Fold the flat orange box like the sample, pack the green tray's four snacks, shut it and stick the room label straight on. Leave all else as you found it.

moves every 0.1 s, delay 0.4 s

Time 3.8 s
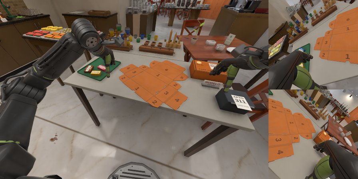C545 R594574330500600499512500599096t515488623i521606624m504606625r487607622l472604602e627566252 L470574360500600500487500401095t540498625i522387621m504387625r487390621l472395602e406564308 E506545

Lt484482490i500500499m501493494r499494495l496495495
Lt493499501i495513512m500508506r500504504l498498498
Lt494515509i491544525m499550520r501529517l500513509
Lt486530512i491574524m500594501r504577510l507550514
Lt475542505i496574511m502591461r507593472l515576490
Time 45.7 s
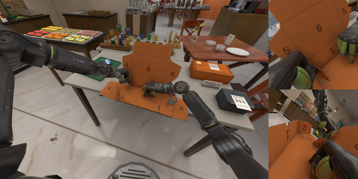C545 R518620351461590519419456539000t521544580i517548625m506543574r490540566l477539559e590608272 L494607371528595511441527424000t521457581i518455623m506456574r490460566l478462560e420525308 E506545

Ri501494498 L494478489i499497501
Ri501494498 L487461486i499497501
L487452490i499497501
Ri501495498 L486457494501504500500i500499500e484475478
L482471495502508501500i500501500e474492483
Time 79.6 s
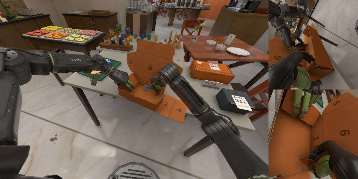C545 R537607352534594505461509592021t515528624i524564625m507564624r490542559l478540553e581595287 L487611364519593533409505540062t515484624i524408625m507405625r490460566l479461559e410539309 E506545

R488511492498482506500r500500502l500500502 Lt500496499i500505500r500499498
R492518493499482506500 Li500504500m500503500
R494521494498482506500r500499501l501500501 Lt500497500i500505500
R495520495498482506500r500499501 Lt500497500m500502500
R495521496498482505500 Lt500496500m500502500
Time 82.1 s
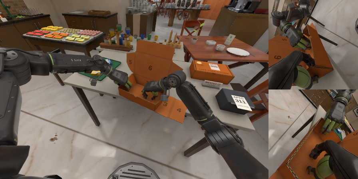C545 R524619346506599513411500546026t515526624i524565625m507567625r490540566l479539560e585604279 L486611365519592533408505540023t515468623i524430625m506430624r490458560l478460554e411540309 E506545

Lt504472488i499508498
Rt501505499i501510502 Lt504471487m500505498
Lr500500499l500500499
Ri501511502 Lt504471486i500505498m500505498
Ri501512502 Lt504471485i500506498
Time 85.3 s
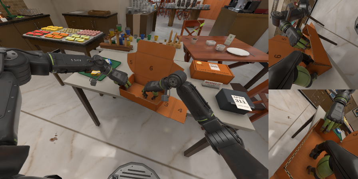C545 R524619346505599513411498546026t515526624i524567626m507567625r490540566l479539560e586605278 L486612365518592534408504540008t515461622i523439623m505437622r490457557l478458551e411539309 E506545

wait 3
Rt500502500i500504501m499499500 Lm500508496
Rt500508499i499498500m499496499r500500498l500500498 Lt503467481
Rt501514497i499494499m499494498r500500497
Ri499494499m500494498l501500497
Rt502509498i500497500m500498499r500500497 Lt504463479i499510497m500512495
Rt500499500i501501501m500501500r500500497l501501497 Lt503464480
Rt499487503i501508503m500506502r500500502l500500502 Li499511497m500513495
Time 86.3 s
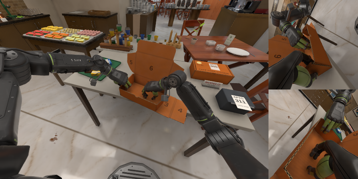C545 R524619346506599513411499546024t514527624i523567625m506565625r490540565l479539559e585605279 L486612365519592533408504540007t515460622i523439623m506437622r490457557l478458551e411539309 E506545

Rt499486503i502510503r500501504l500500503 Lt503465479
Rt499485503i502512503l500500503 L503501501499502499500t501471484i499507497m499510495l500500499
Rt500485503i502513504r500500502l500500502 L505506504499507499500t500478489i500504498m499507497
Rt500486502i502513503 L505511505499509500500t499482492i500501500m499505498
Rt501488502i502513503 L505515503499506500500t498485493i500500501m500503499
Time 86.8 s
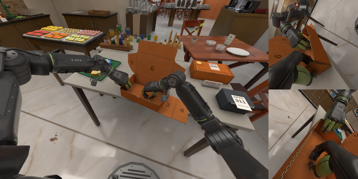C545 R524619346506599513411499546011t515536622i522559623m506565624r490540563l479539557e585605278 L487611364519592533409504540004t516457623i523440624m507437622r490456557l478458551e411539309 E506545

L505517502t501486495i499504499m500501501
Ri502512502 L505518501t500488496i499504499m500500501
Ri502512502 L505518500t500488496i499503499m500499501
Rt502497501 L505518500t500488496i500501499
Rt503498501 L505517500
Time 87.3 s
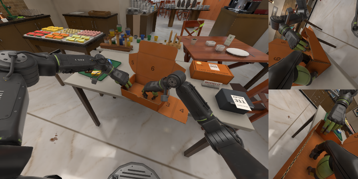C545 R524619347506599513411499546028t514523624i523565625m506567625r490540566l479539560e585605280 L488612367524592532413505549005t516458623i523438625m506438622r490456556l478458550e414543312 E506545

Rt503499501i502511502 L506517499t500488496m500499500
Rt503500501
Lt500488496
Rt503501500
hold
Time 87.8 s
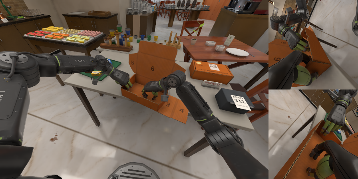C545 R524619347506599513411499546030t514522625i524567625m506567625r490540566l479539560e586605280 L489612367524591533413505549008t516461624i523440624m506437623r490457555l478458550e414544313 E506545

Rt504502499
hold
Rt503503499
Ri501509501 Lt500489496i500499500l500500501
Rt501503500 Lt500496498i500498501m500499501r500501504l501501503
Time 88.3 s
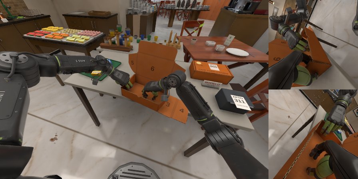C545 R524619346506599513411499546030t514523625i524568626m506567625r490540566l479539560e586605280 L489612367524591533413505549009t516462624i523440623m506436623r490457554l478458550e414544312 E506545

Lt499505500i500496502m500499502r500502508l501502507
Ri501508501 Lt499508500i501496502l501502508
Rt500502500 L503515500t499507500r500502508
Rt499501500i501506501 Lr500501508l501501503
Lt500503500r500501509
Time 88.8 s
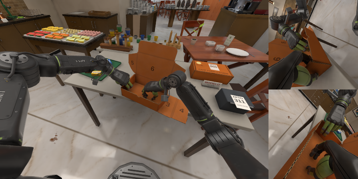C545 R524619346506599513411499546027t517525624i524569626m506567625r490540566l479539560e586605280 L489613366524591532413506549012t516464624i523439624m506436624r490457555l478459552e414544313 E506545

Ri501505501 Lt501500500r499501510
Rt498501500i501505501 Lt500499500r499500510
Ri501504501 Lr499500511
Lr500499512
Ri501504501 L501517500r500499512
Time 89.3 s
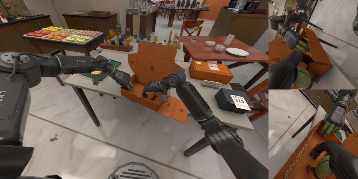C545 R524619346506599513411499546027t517527624i524570625m506567625r490540566l479539560e585605280 L490613366524591532413506549022t515472624i524436625m506435625r490460558l479461559e414544313 E506545

Rt497501499i501503501 Lr500499513
L502519499r500498513
Lr500497513
Rt500499500 L502520499r500496513
Rt501499501 Lr500495514
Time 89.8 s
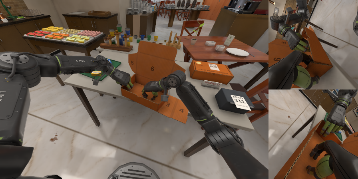C545 R524619346506599513411499546027t516526624i524568625m506567625r490540566l479539560e585605280 L490612366525591533413506549021t515471624i524436625m506435625r490462562l479461559e414544313 E506545

Ri501505502 Lr499495514
L503520499r499495514
Lr498494514
Rt501500500 Lr499494515
L503517499r499494515
Ri501506501 L502511499497502504500
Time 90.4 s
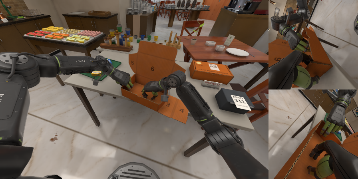C545 R524619347505599514411498546025t514526625i524567626m506567625r490540566l479539560e585605280 L490612367526591533413507549021t515471624i524436625m506435625r490461564l479461559e414544313 E506545

L501509498r499495513
R503509499499498498500 L500509495498500503500r499495512
R503509498499495498500 L499510490498496502500r500497509
R503509496499492498500t500499500 L498511483498493502500r500498507
R503509495498490498500 L497511478498491502500r500500505
R502509493498490498500t499498500i502503500 L496506480499490501500t501498500r500502500
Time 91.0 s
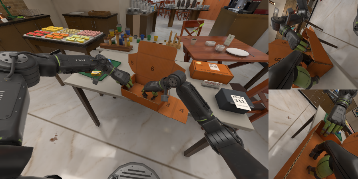C545 R524619346505599513411498545025t515527624i524567626m506567625r490540566l479539560e585605279 L489611366525591532413506549021t515471624i524436625m506435625r490458570l479461559e413543312 E506545

R502509493499491498500t499498500 L496503481499491501500r501504500
R502509494499493497500i502500500 L496503484498493501500t504494499r501503497
R503500498499498497500i502499500 L497496490499495500500t505495499i500497500m500498500r501504499
R505483505499506498500t499497500i501497500 L496483497r500502495
R506465508499510499500t500487500i501509499m500513500 L496471501t505494499m500498500r500503497
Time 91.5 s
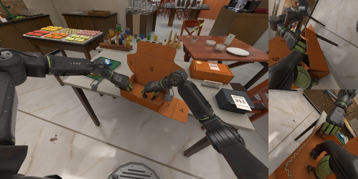C545 R524619344502599514405498531027t516527624i523571626m506567625r490540566l479539560e586604279 L488613358518592535407505536026t512476625i524436625m506435625r489456576l479461559e407537306 E506545

R502455504t500476500i499522499m500524500 L498468500r500501494e495490493
R503456499501503502500t501471501i499531500m500532501 L501472498499499500500e497493495
R507458496502503507500t501475499i498522499m500528500 L504474498497496501500t498501500r500500495e501491497
R517463494503504512500t500484498 L510478497495492502500t498503500r500500498
R528472492504505515500t500492498i499504499 L518488495492488502500t498503500r500500498e517483503
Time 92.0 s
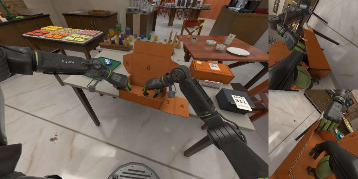C545 R526610345505599512407500536041t515519624i526576626m506574625r490540566l479539560e586598283 L485605355516592535405505530025t517473624i524433625m506433625r490460572l479461559e404530302 E506545

R537481489505505517500 L525497493491485503500e524483506
R542488488505505517500 L526503492491484503500
R543492487504505517500 L525505492491484503500
R542494487504506517500 L524506492491484503500
R542494488505506516500 L519504494493487502500
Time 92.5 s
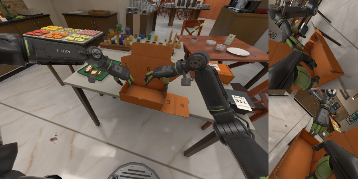C545 R534591343487597518411481542096t515489623i523601626m506606625r490540566l479539560e594598278 L491595353509596528401505516026t516474624i524433626m506433625r490460567l479461559e410522302 E506545

R542494488504505516500 L509502496
R533495489503504513500 L501500498499498500500
R515497494502502507500
R502499499
L499500500
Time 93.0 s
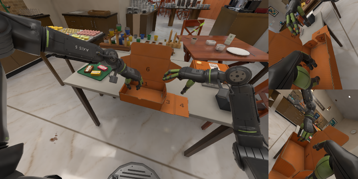C545 R555586337460587530427450547096t515488623i523604625m506607625r490540566l479539560e603607258 L501598349498599514401500489026t515474624i524433626m506433625r490460566l479461559e424514304 E506545

hold
hold
hold
R498498498 L499498497
R497498498 L498498497
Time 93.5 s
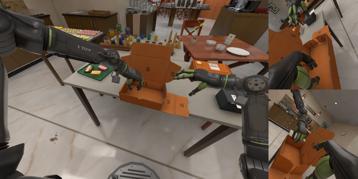C545 R561585335453582533433442547096t515488623i523604625m506607625r490540566l479539560e604608254 L502599349498599514401500489026t515474624i524433626m506433625r490460566l479461559e425514304 E506545

hold
hold
hold
B500504495
B500514484
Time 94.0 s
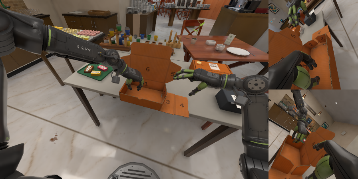C545 R561585335453582533433443548096t515488623i523604625m506607625r490540566l479539560e604608254 L502598348498599514401500489026t515474624i524433626m506433625r490460566l479461559e425514304 E506545

B501527467
R495498499 B503540452
B504550441
B504557433
B504559430
B505558431
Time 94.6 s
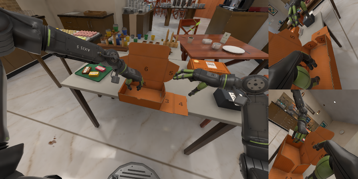C545 R560585335453582533433442547096t515488623i523604625m506607625r490540566l479539560e600608253 L500598349498599514401500489026t515474624i524433626m506433625r490460566l479461559e421514306 E506545

B504553436
B503545445
B502534459
B502521475
B501508490
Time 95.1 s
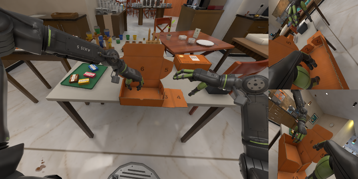C545 R561585335453582533433443547096t515488623i523604625m506607625r490540566l479539560e602609253 L502598349498599514401500489026t515474624i524433626m506433625r490460566l479461559e424514306 E506545

hold
hold
hold
hold
hold
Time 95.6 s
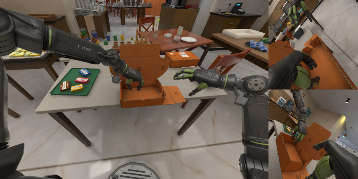C545 R561585335453582533433443548096t515488623i523604625m506607625r490540566l479539560e605609254 L502598348498599514401500489026t515474624i524433626m506433625r490460566l479461559e426513303 E506545

hold
hold
R500499499501501500500 L500501499
R502502497505507500500 L498513499
R504506495508513501500 L497526500
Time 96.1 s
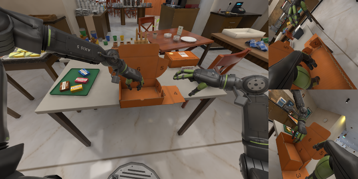C545 R561585335453582533433443548096t515488623i523604625m506607625r490540566l479539560e604608254 L501598348498599514401500489026t515474624i524433626m506433625r490460566l479461559e425514304 E506545

R505508495510516501500 L497532500
R505508495511517501500 L497530500500499500500
R505508495511517501500 L497518499
R505509495511516501500 L498505499
R505509495511516500500 L499499499
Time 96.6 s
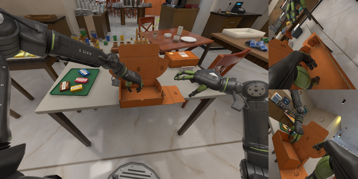C545 R562587334458578545440438551096t515488623i523604625m506607625r490540566l479539560e601615245 L501606349498599514401500489026t515474624i524433626m506433625r490460566l479461559e425519307 E506545

R504509495510517500500
R504508496510517501500
R504508496511517501500e458518476
R504509496511517500500e454516477
R504509496510516500500e461510476
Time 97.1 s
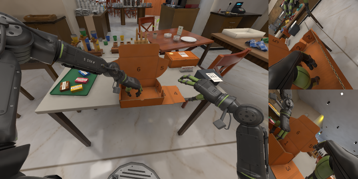C545 R566592333475566571457427553096t515488623i523604625m506607625r490540566l479539560e588626229 L500613349498599514401500488026t515474624i524433626m506433625r490460566l479461559e426521308 E506545

R504509496510516501500e471504474
R504509496511517501500e474502475
R504509497511517501500e467502480
R504510496510514501500e470501484
R504515493508503503500
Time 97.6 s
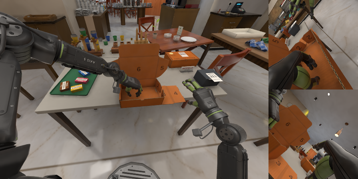C545 R570596332499550586474417549096t515488623i523604625m506607625r490540566l479539560e568632216 L500613349498599514401500488026t515474624i524433626m506433625r490460566l479461559e426521308 E506545

R504521489507492505500
R506524487506487506500
R505526487505485506500e589457488
R504526490505484506500
R502526492506484506500
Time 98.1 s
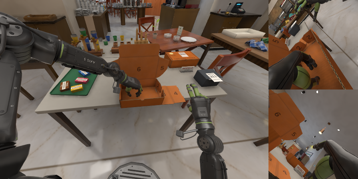C545 R572602330514535593485408537096t515488623i523604625m506607625r490540566l479539560e572629203 L501613349498599514401500488026t515474624i524433626m506433625r490460566l479461559e427521308 E506545

R503527496506485506500
R502528498505485506500
R502528501505485506500
R502528503505485506500
R500528504504489505500
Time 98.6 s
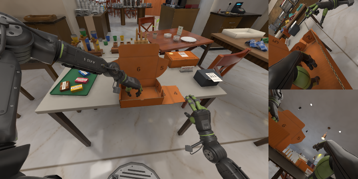C545 R573617324484525595488404524096t515488623i523604625m506607625r490540566l479539560e607610205 L500613349498599514401500488026t515474624i524433626m506433625r490460566l479461559e426521309 E506545

R499528504502494503500
R499528504501497501500
R499526503500499500500
R498516502
R499505501
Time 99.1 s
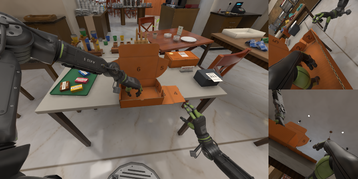C545 R573633325460514590494401513096t515488623i523604625m506607625r490540566l479539560e607613219 L500613349498599514401500488026t515474624i524433626m506433625r490460566l479461559e426521308 E506545

hold
hold
R499499499
hold
R498499504 L498503500
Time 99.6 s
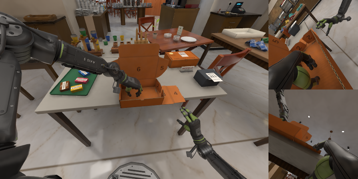C545 R573642326458514590494401512096t515488623i523604625m506607625r490540566l479539560e603616223 L500613349498599514401500488026t515474624i524433626m506433625r490460566l479461559e426521308 E506545

R497499514 L496511502
R495499522 L495516503
R494499525 L496515502
R495492520499500499500 L498510500
R498478509497500498500 L497510499
R498466502494500497500 Li499498501
R496461498490498496500
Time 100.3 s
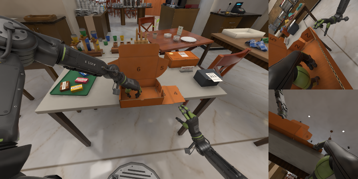C545 R572642333458514590494401512096t515488623i523604625m506607625r490540566l479539560e601618230 L500617350499599514401500488026t515474624i524434625m506433625r490460566l479461559e425525310 E506545

R493461497486496495500 Li499497501
R490464498484495495500
R486466499484495495500 Lt501499501i500496502
R483468499483496496500i501506498
R481471499482497497500i502506498 Li501495502
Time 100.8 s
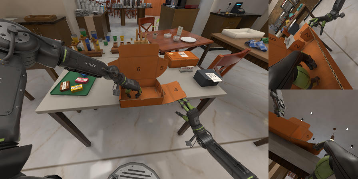C545 R570629337457526587489403524096t515488623i523604625m506606626r490540566l479539560e612608224 L500617351499599514401501488026t515474624i523435625m506433625r490460566l479461559e425525311 E506545

R480474499482498498500i502506498 Lt501499500
R478478500483499499500i502505498 Li501494501
R476481500483501500500
R473482500483503501500 Li501494501
R471483500485505502500 Li501494501
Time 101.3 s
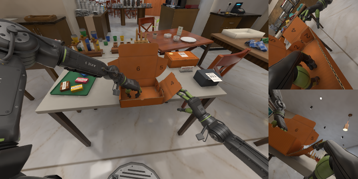C545 R562613335454555570480417552096t515488623i523605625m506607625r490540566l479539560e621595223 L500617351499599514401501488025t515474625i523435625m506433625r490460566l479461559e425525311 E506545

R476486501489505502500
R488493501 Li501494501
hold
Ri500502499 Li501494502
Lt500501500
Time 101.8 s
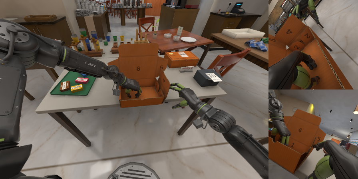C545 R549604334455571554486435574096t515488623i524606624m506607625r490540566l479539560e612608230 L500617351499599514401501488025t515473624i524434625m506433625r490460566l479461559e425525311 E506545

hold
hold
R499501502i501503499 Li501493502
R500502503
Li501492502
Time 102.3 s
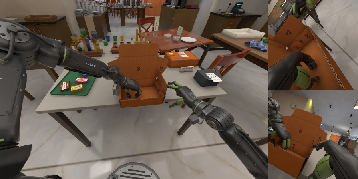C545 R547603334456573553487437576096t515488623i523606624m506607625r490540566l479539560e612608231 L500617351499599514401501488025t515473624i524434625m506433625r490460566l479461559e425525311 E506545

hold
R499499501i501500500
Li501491502
R493498500498504500500i500499500
R484495499495509500500i500499500 Lt500501500
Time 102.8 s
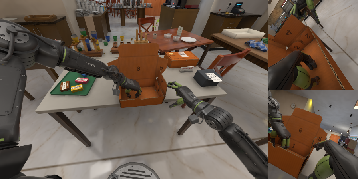C545 R548603335456573553487437576096t515488623i524608623m506607625r490540566l479539560e612608231 L500617351500599514401501488025t515474624i524434625m506433625r490460566l479461559e425525311 E506545

R478492498492512501500i500499500
R477491499492513501500t500501500i500497501m500499500 Li501490502
R482495501499510501500t500503501i501496501m500498500
R490501505510505500500t500509502i501494502m500495500r500500498l500500498
R496506507517501499500t500517504i501490503m500490501r500500497l500500497 Li501489502
R498507507519499499500t500524504i501486503m500487501
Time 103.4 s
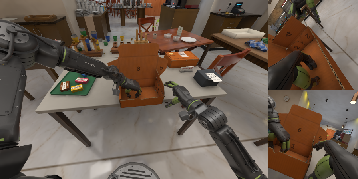C545 R541601334463577552500444583096t515488623i523605624m506606625r490540566l479539560e597620239 L500617351500599514401502488025t515474624i524434625m506433625r490460566l479461559e425526311 E506545

R498506507517497499500t501530502i500482501m500484500r500500497l501501497 Lt500501501
R497505508514495499500t501528500i500482500m500487499r500500497
R495502508507491498500t500514499i500488499m500494499l501501498
R491498507500486496500t501507498i501494499m500500499r500500497l500500498 Li501489501
R489499505497485493500t502499498i501498499m500503500r500501498l500500498
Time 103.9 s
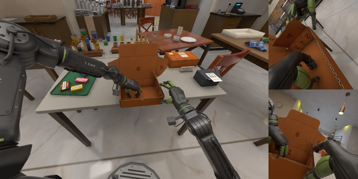C545 R538601338465561572503424565067t515510628i522592627m506592626r490540563l479539556e589626230 L500617351500599514401502488025t515473624i523434625m506433625r490460566l479461559e425526311 E506545

R488505503497486491500t503493498i502503499m500505500l500500499 L499510497499501501500i502490501
R489510503497487489500t503495498i502501499m500502500r499501500l500500501 Lt500501500
R492512503497487488500t501499499i501497500m500497500
R496512503497490488500t499503499i501494500m500495500 Li502494502
R499509502497493489500t499487500i501512500m500507500r500499506l500499505 Lt500501500
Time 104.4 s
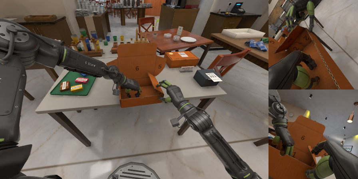C545 R534602340456563565482424562057t515514626i522584626m506588625r491541559l479540553e604615238 L499617351499599515401501488027t515474625i523431625m506433625r490460566l479461559e425525311 E506545

R499508501497495490500t499484499i501516499 Li502495502
R499506501497497492500t499485499i501516499
R499503501498498495500t500495499i500508499r500500502 Li502495501
Rt499500500i500501500
R500500501500500500500t500502501i500496501 Lt500499500i502495501
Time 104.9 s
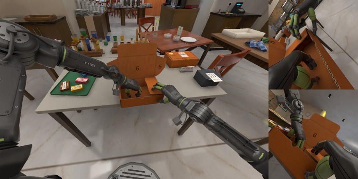C545 R532608340461574554457433561076t515502625i524594625m506592625r490540564l478539558e615600247 L500617351500599515401502488028t515475625i523431626m506433625r490460566l479461559e425526311 E506545

Ri500495501
Rt500501500i500496501m501499501 Li502496501
Ri499496500 L500500500500500500500t500499499
Lt499498499i502497501
Ri499496500 L500500500
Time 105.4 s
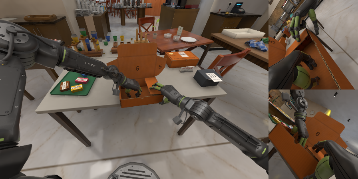C545 R532609340463577552454436561084t515498625i524598625m506596625r490540566l478539559e616598248 L500617351500599515401502487028t515475625i524431626m506433625r490460566l479461559e425526311 E506545

Lt500500501i499501499
Li499502499
Rm499499500 L499501498t500501500
R499500498500499499500 L498506497500500502500i499503500
R499501497499498497500i500497501 L497511495499501503500i499503500
R500502498498497494500 L496512495i499503500
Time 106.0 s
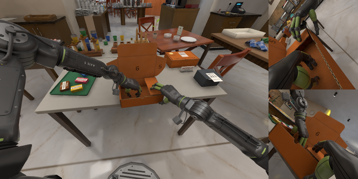C545 R532609340463577552454436561082t515499624i523595625m507595626r490540566l478539559e616598248 L500617351501599514401502487028t515474625i525429626m506433625r490460566l479461559e424526310 E506545

R501503500496496491500
R502504501495495490500i501497500 Li500503500
R503504501494494489500 Li500501500
R504503502493493488500 Lt501495499i500503499m500503499r500500499l500500499
R504501503492491487500m501499499 Lt501490498i500505499m500505498r500500497l500500498
